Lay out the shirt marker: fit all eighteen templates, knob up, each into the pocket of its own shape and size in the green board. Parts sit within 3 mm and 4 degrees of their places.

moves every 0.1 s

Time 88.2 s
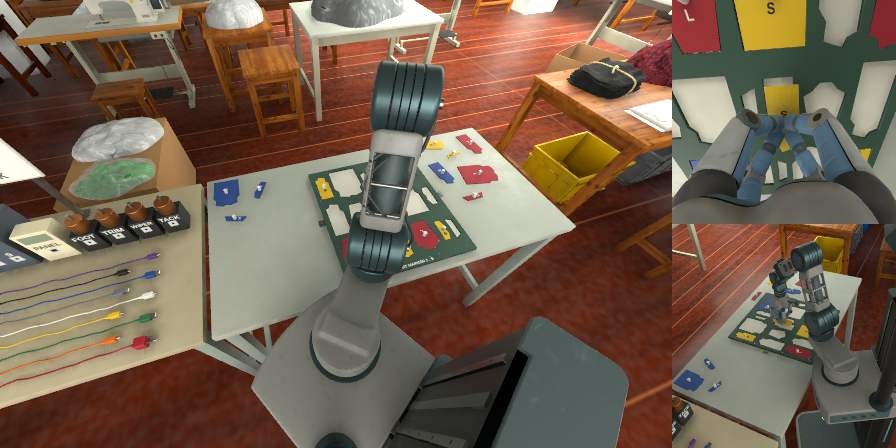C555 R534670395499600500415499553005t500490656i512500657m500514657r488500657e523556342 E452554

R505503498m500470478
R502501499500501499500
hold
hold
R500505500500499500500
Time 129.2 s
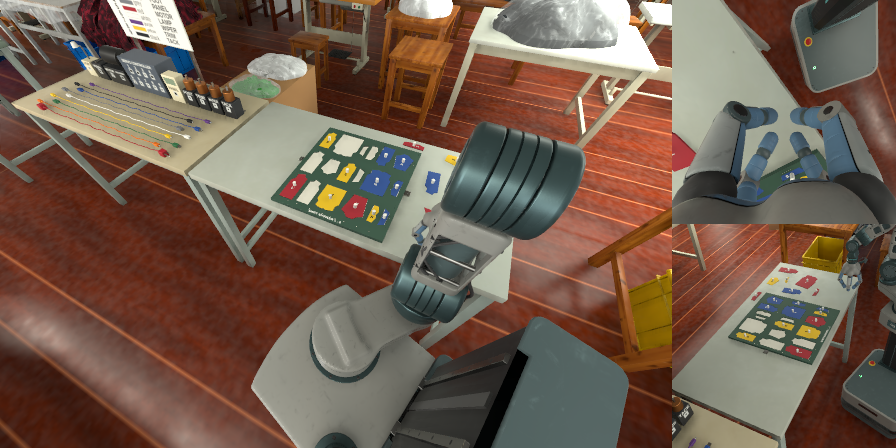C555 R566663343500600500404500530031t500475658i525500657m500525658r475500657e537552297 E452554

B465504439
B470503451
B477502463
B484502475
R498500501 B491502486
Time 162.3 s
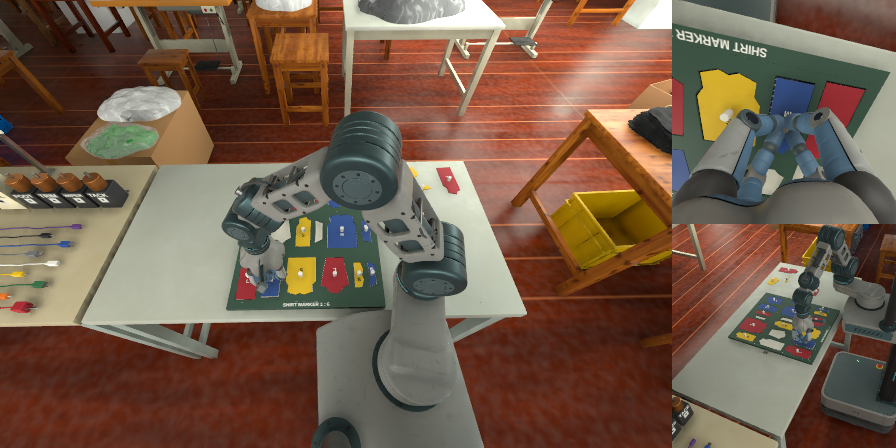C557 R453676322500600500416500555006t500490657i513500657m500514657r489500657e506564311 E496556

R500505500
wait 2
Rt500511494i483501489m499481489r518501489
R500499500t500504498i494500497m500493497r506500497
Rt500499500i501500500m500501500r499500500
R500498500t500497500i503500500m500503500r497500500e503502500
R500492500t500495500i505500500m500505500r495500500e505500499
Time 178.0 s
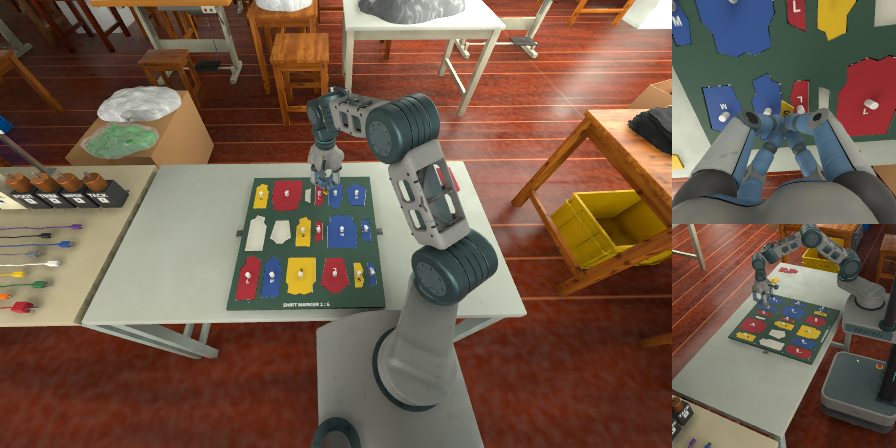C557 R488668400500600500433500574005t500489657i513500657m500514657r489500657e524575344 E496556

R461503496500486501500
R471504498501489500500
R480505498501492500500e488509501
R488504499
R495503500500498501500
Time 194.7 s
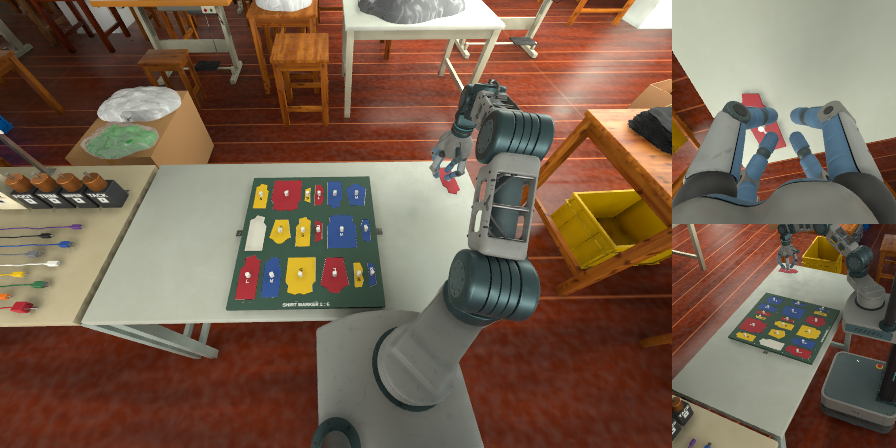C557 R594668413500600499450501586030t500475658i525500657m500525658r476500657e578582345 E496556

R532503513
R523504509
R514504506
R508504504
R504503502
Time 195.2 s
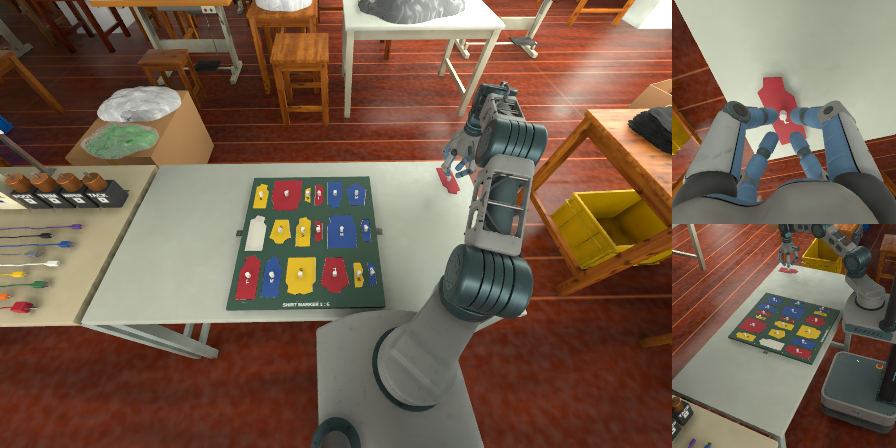C557 R603670417500600499450500586030t500475658i525500657m500525658r476500657e582590350 E496556

hold
hold
hold
R500507500
R500515500t500505500i496500500m500494500r504500500
R500518500
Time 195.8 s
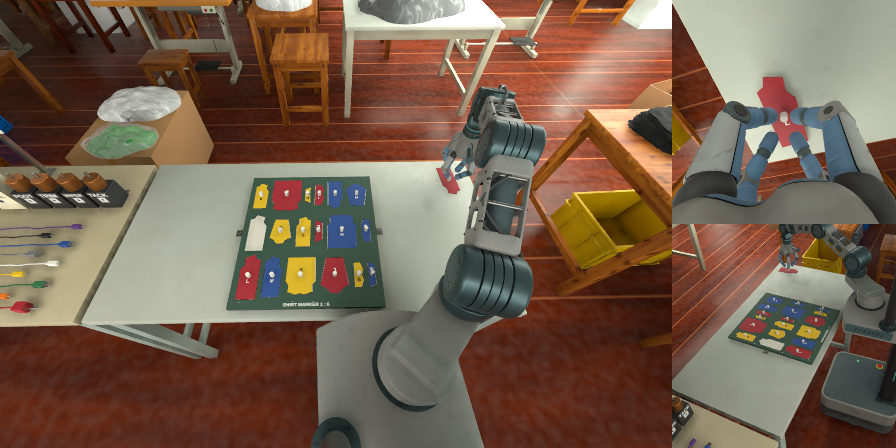C557 R604673417500600500450500586028t500476658i524500657m500523658r476500657e583591350 E496556

R500516500t500505500i495500500m500494500r504500500
R499512500t500505500i495500500m500494500r504500500
R499509500t500505500i495500500m500494500r504500500
Rt500505500i495500500m500494500r504500500
R500501500t500506500i495500500m500494500r505500500
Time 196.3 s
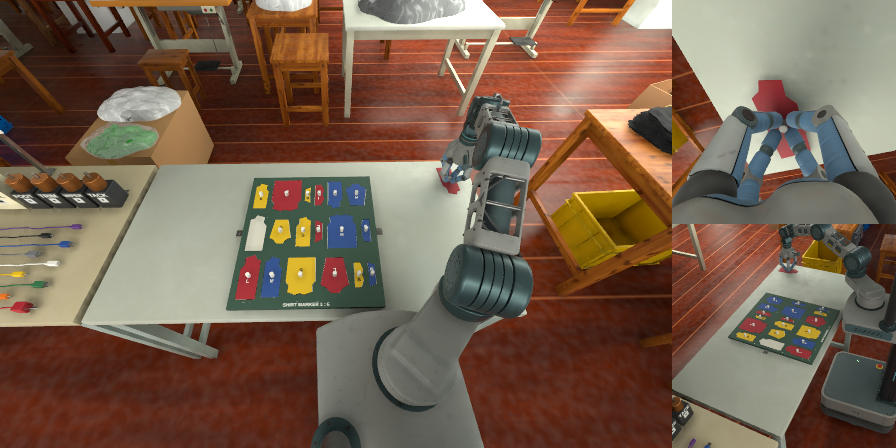C557 R603679417500600500450500586011t500485658i517500657m500514658r482500657e583593351 E496556

Rt500503500i495500500m500496500r505500500
Rt500500499i495500500m500499499r505500500
Ri495500500r500500499
Rt500511495i489500494m500485492r511500494
Rt500519491i478500486m500473485r523500486
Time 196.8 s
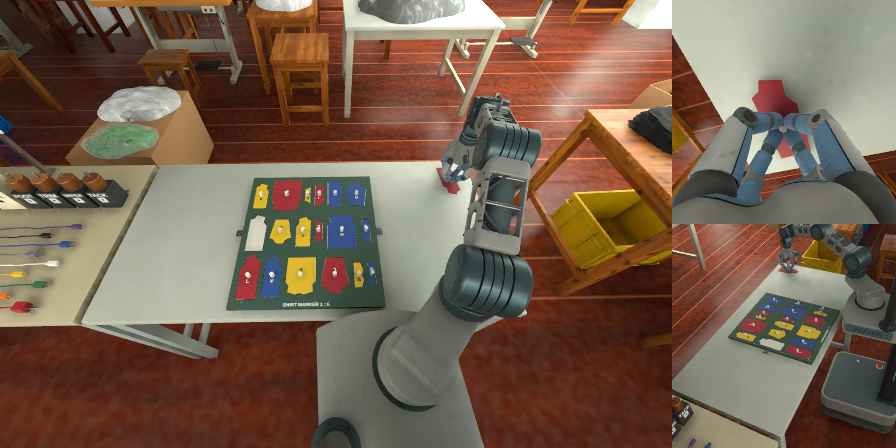C557 R603679417500600500450500586008t500486657i512500658m500513658r485500657e583593351 E496556

Rt500518490i477500484m500472483r525500485
Rt500516491i479500486m500474484r523500486
R500497500
R500491500
R497484499500498500500
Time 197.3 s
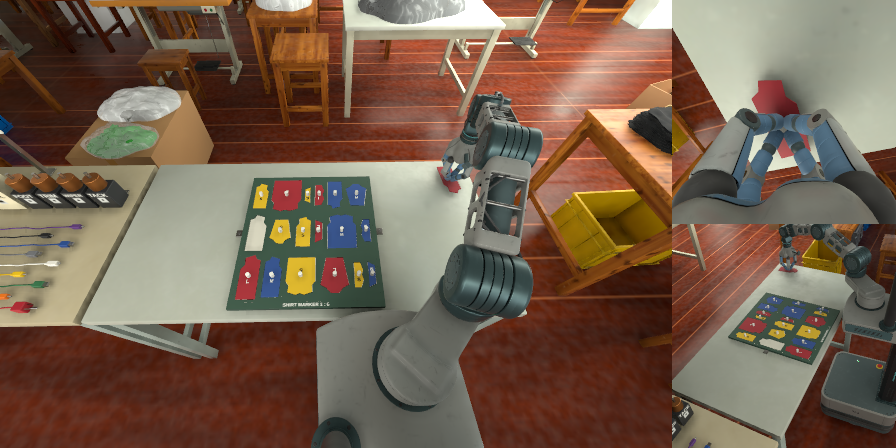C557 R603677417500600500450500586006t500488657i511500657m500512658r486500657e583592351 E496556

R491480497500495500500
R480481493500490500500
R469484489500484500500
R458488485500478500500e485477483
R447491482500472500500t500518490i476500484m499472482r525500484e481478481
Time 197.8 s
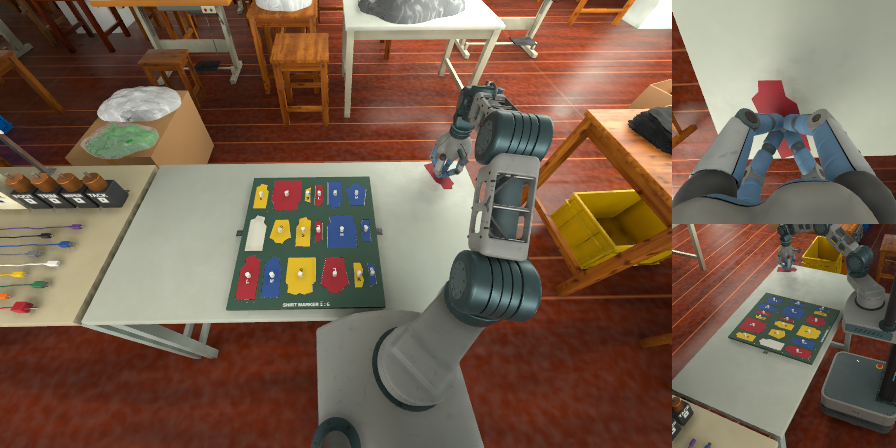C557 R588669412501600501428500569006t500488657i511500657m500512658r486500657e577582345 E496556

R440495479499469500500t500519489i475500482m499470480r527500482
R437498478499468500500t500521488i472500480m499468478r529500480
R437500479499467501500t500522487i471500479m499466476r531500479
R439500479499467501500m499466476
R439499479499468500500m499466476
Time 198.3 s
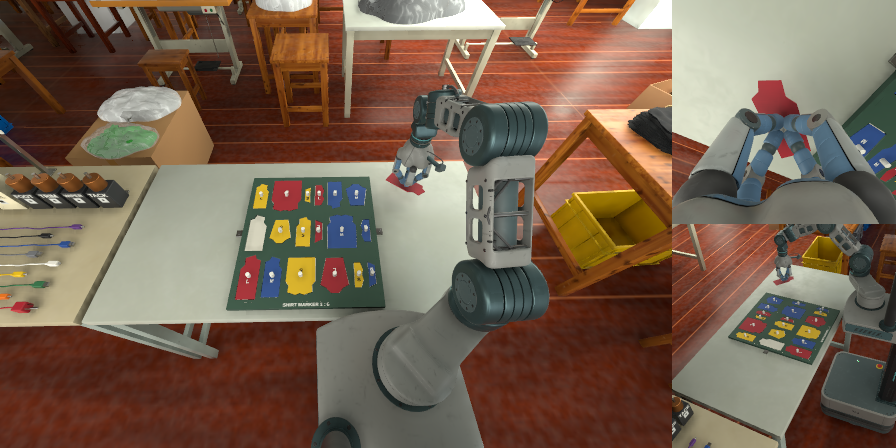C557 R556668401500600500401500517005t500488657i511500657m500512658r487500657e564573337 E496556

R438499478500468500500
R438500478500468500500
R439500479499468501500e476498491
R438500479499468500500
R439499479500468500500
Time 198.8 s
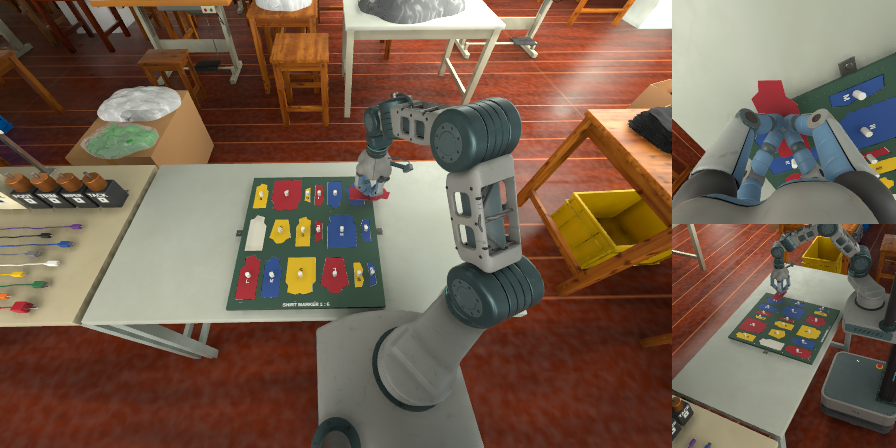C557 R523667390501600500408501460005t500488657i511500657m500512658r487500657e550569332 E496556

R438499478500468501500t500521487m499467476
R438500479499468501500
R438501479499468500500
R438500479500468500500
R438500478500468500500m499467476
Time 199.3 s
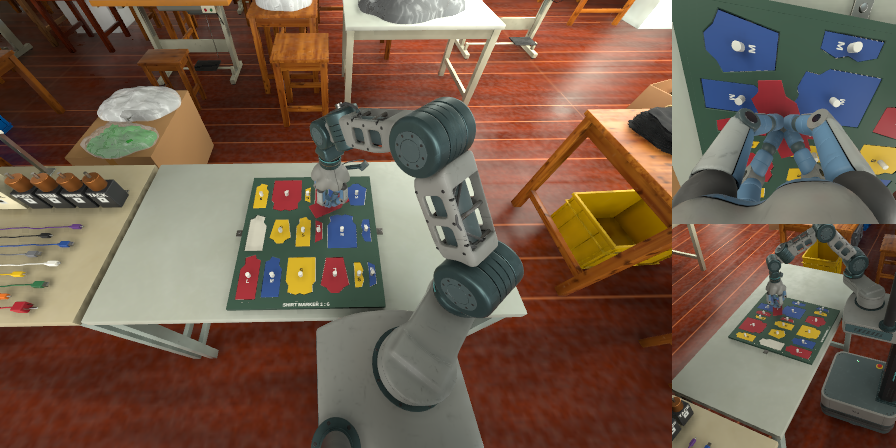C557 R491667379500600500446500416005t500488657i511500657m500512658r487500657e534569330 E496556

R439499478500468501500i471500478m499467476e468508498
R439500479500468501500m499467476
R439500479500468501500m499467476r531500478
R438501479500468500500m499467476
R438500479501468500500m499467476
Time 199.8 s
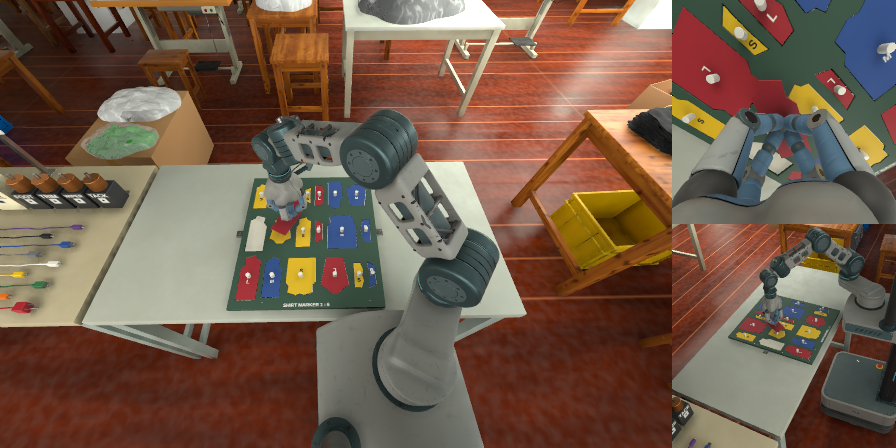C557 R459668368500600500502499400005t500488657i511500657m500512658r487500657e515574330 E496556

R443500480501470501500m498467476
R450501482500474501500m498467476
R460503486500480500500m498467476
R470504490500485501500m498467476
R480504493500490501500m498467476e487510499
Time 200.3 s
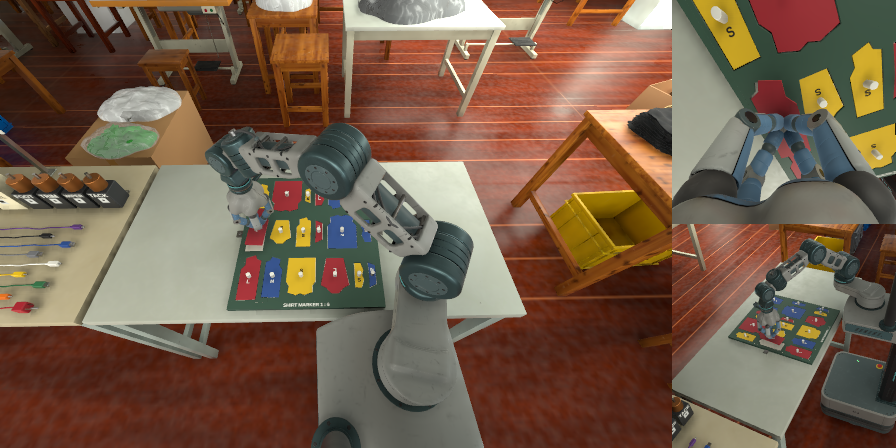C557 R437670361500600500540500408005t500488657i511500657m500512658r487500657e498580329 E496556

R489504497500494501500m498467476
R494503498501496500500m498467476
R498501499m498467476
Rm498467476
Rm498467476
Rm498467476
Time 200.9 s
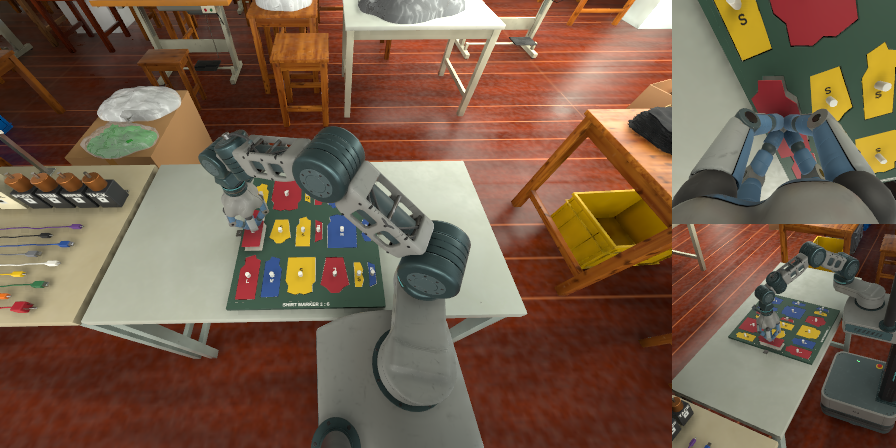C557 R434670360500600500545500411005t500488657i511500657m500512658r487500657e495581328 E496556

R500501500m498467476
R501505500t499521488m498467476
R502510501500501500500t499521488m498467476
R501512500t499521488m498467476
R500510500t499521488m498467477
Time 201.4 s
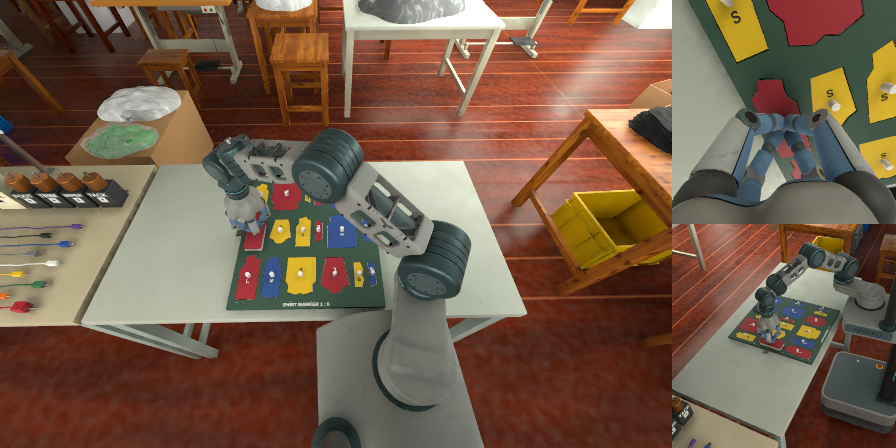C557 R435674360500600500544500410005t500488657i511500657m500512658r487500657e495582329 E496556

R500508500t499521488m498467477
R501507500t499521488m498467477
R501506500t499521488m498467477
R500504500t499521488m497467477
R500502500t499521488m497467477
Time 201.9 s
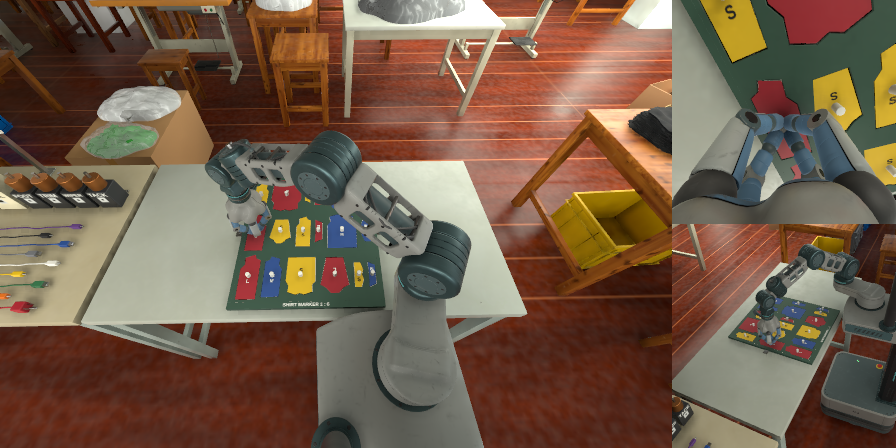C557 R435677360500600500544500410005t500488657i511500657m500512658r487500657e494584329 E496556

Rt499521488m497467477
Rt499521488m497467477
Rt499521488m497467477
Rt499521488m497467477
Rt500511494i484500490m498482490r517500490
Rt500500499i501500500m500499500r501500500
R500500500t500498500i502500500m500502500r498500500
Rt500496500i504500500m500504500r496500500
R500497500t500490500i510500500m500512499r490500500
R500492500t500488500i511500500m500513499r487500500
R501486500t500493500i508500500m500508499r493500500
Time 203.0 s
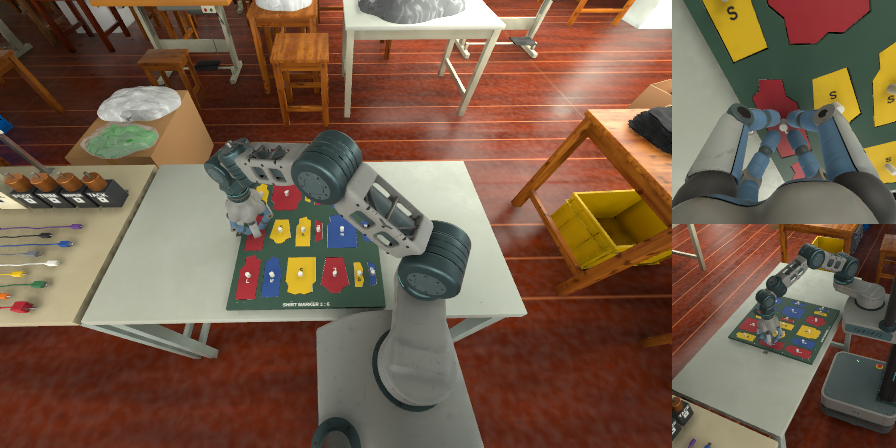C557 R435675360500600500544500410026t500477658i521500657m500522658r477500657e494583329 E496556

R502482499r498500500
R504475496t500498500i504500500m500502500r499500500
R507468492
R512464489t500490500i510500500m500510500r490500500
R515463486r491500500
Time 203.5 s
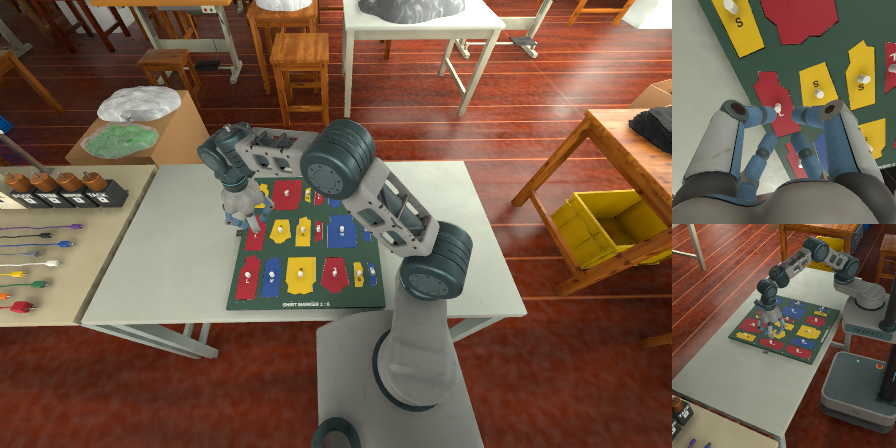C557 R438661357499600501544501410038t500471658i528500657m500528658r472500657e500575326 E496556

R519463482t500491500i510500500m500510500r490500500
R522462478t500490500i511500500m500511500r489500500
R526462475t500491500i510500500m500510500r490500500
R530462472t500487500i514500500m500513500r486500500
R529467473t500492500i509500500m500509500r491500500
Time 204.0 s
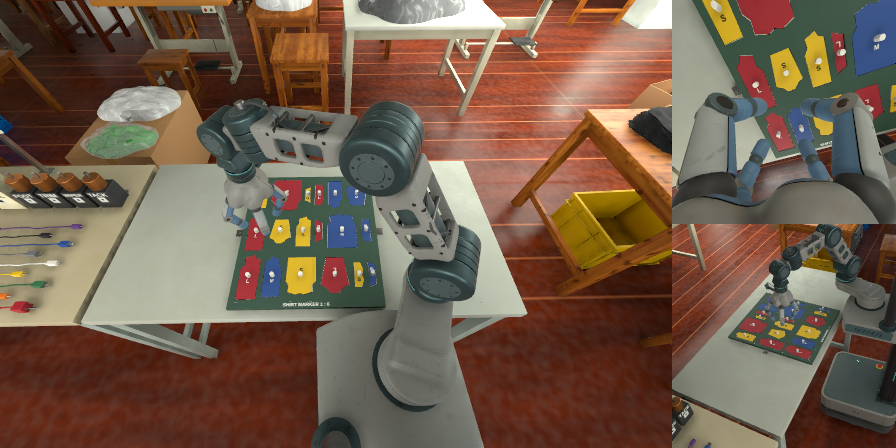C557 R450642345499600501544501410071t500455658i544500657m500545658r455500658e516563316 E496556

R522476479t500491500i510500500m500510500r490500500
R513487487
R505495495
hold
R500500500
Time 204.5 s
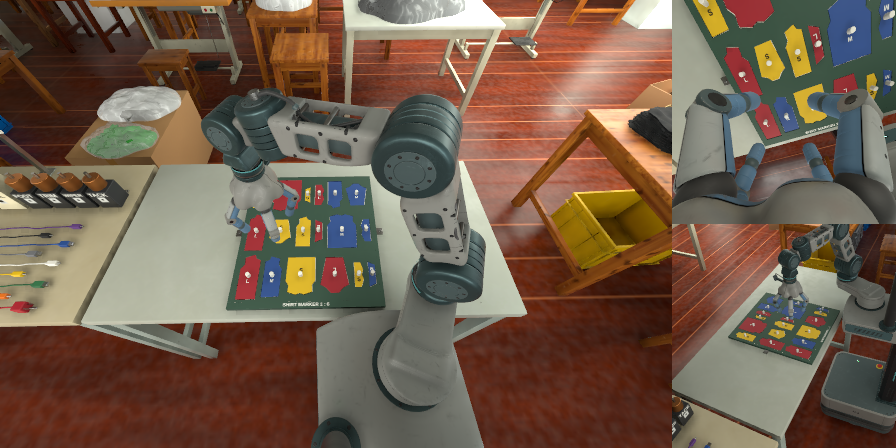C557 R456635339500600501544501410089t500446658i554500657m500554658r446500658e523559312 E496556

hold
hold
hold
hold
hold
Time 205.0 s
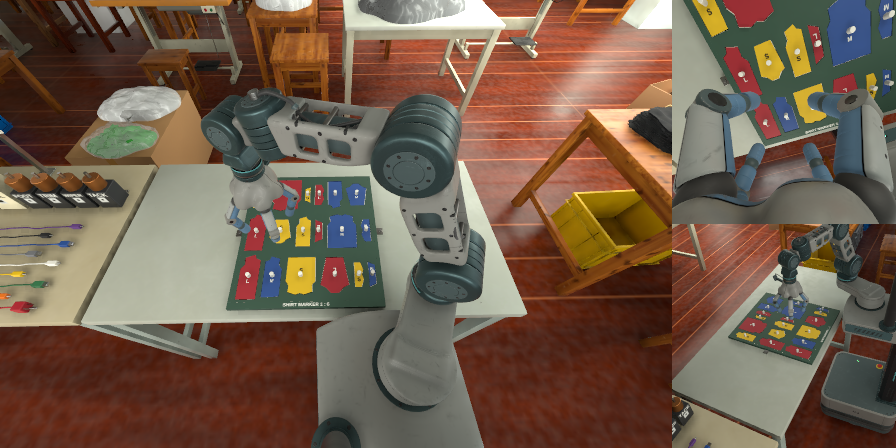C557 R456635339500600500544500410090t500446658i554500657m500554658r446500658e523559312 E496556

hold
hold
hold
hold
hold
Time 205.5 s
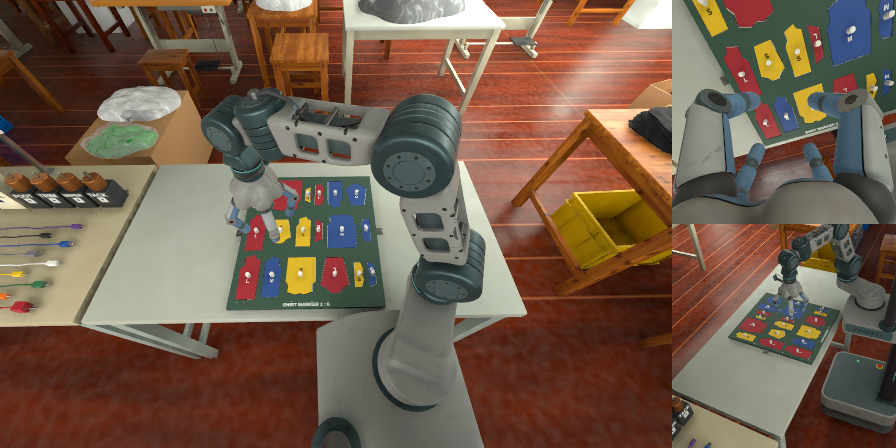C557 R456635339500600500544500410090t500446658i554500657m500554658r446500658e523559312 E496556

done
